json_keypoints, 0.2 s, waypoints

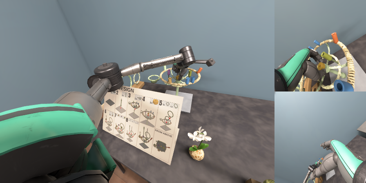R 471 -223 535, 12 99 4, 99 -12 -5, 96, tips 15 -12 123, 21 106 124, 4 106 125, -13 107 122, -28 104 102. L 686 331 201, 9 24 -97, -87 -45 -19, 22, tips 17 -27 124, 23 -64 124, 7 -65 125, -10 -40 63, -21 -39 58. Base. Head 48 28. Camera 152 68 520, 48 66 -57, 73 -67 -15
{"right": {"points": [456.1, -342.1, 529.9, 413.1, -216.2, 537.8, 528.1, -229.9, 532.0], "thumb": [15.0, -12.0, 123.1], "index": [21.1, 105.6, 124.2], "middle": [4.0, 106.3, 125.3], "ring": [-12.5, 106.7, 121.6], "little": [-28.1, 104.4, 102.2]}, "left": {"points": [675.1, 302.3, 317.4, 667.4, 321.5, 197.3, 704.3, 340.8, 205.5], "thumb": [17.3, -27.2, 123.9], "index": [23.4, -64.0, 124.4], "middle": [6.6, -65.3, 125.3], "ring": [-9.8, -40.3, 63.3], "little": [-21.2, -39.1, 57.6]}, "base": [0.0, 0.0, 0.000], "head": [0.843, 0.481]}

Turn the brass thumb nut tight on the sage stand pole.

{"right": {"points": [456.7, -341.7, 530.0, 413.7, -215.8, 537.8, 528.7, -229.5, 532.0]}, "left": {"points": [662.4, 311.7, 318.2, 671.4, 330.9, 199.3, 698.1, 331.3, 204.5], "thumb": [14.3, -37.2, 121.9], "index": [23.4, -62.0, 124.4], "middle": [5.6, -60.3, 123.3], "ring": [-9.8, -40.4, 61.0], "little": [-20.3, -40.1, 55.2]}, "base": [0.0, 0.0, 0.001], "head": [0.842, 0.480]}
